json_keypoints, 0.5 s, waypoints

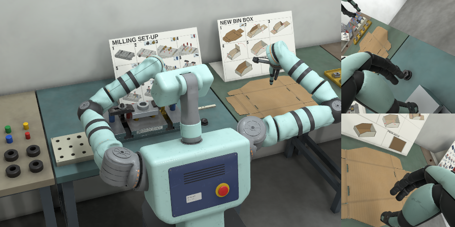R 417 -487 208, 0 -1 -100, 69 -72 1, 28, tips 13 19 105, 20 59 105, 6 60 105. L 465 -89 138, 0 -1 -100, 13 99 -1, 42, tips 13 -12 104, 20 -67 106, 5 -67 105. Base. Camera -817 467 1135, 74 -31 -60, -35 -93 4
{"right": {"points": [416.2, -486.1, 328.2, 399.9, -470.1, 207.9, 433.2, -504.8, 208.4], "thumb": [12.8, 18.8, 104.6], "index": [20.2, 59.3, 105.4], "middle": [5.9, 59.8, 105.5]}, "left": {"points": [465.2, -87.0, 257.7, 468.8, -57.9, 137.3, 460.6, -119.3, 138.1], "thumb": [12.9, -12.0, 104.3], "index": [20.1, -66.5, 105.6], "middle": [4.9, -66.6, 105.3]}, "base": [0.0, 0.0, 0.000]}

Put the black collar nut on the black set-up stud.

{"right": {"points": [417.1, -497.5, 322.5, 400.7, -480.2, 202.5, 434.0, -515.0, 202.6], "thumb": [12.9, 18.8, 104.6], "index": [20.1, 59.4, 105.4], "middle": [5.8, 59.9, 105.4]}, "left": {"points": [466.2, -98.0, 256.7, 469.8, -67.6, 136.7, 461.5, -129.0, 136.8], "thumb": [12.1, -12.3, 104.3], "index": [20.0, -66.6, 105.6], "middle": [4.9, -66.7, 105.3]}, "base": [5.0, -60.9, -0.004]}
